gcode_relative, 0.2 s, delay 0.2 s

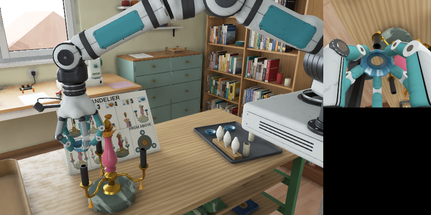R 384 618 272, 0 -1 -100, 33 -95 1, 51, tips 0 -34 146, 32 -10 146, 19 26 146, -19 27 146, -31 -10 146. Base. Camera -332 748 628, 82 -46 -34, -49 -87 -1

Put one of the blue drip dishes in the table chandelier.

G91 G1 X-0.5 Y0.0 Z-13.1 A0.0 B0.0 C0.1 S36.2
